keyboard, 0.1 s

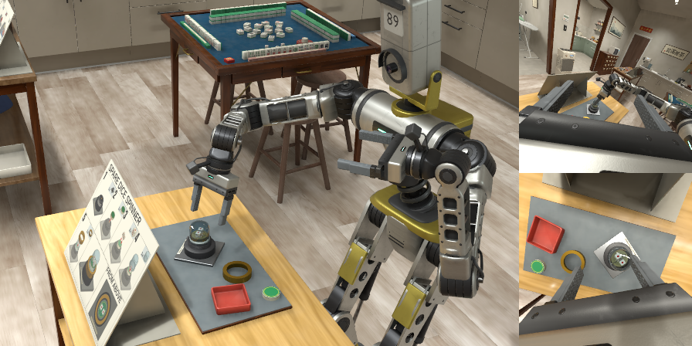R -105 1002 1549, -19 96 -18, -79 -4 61, 85. L 221 688 1326, -88 7 48, 47 -13 87, 110. Base. Camera 1155, 1 49 87, 100 -3 0

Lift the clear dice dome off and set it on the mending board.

R> a5 r1 w5 k1 e4
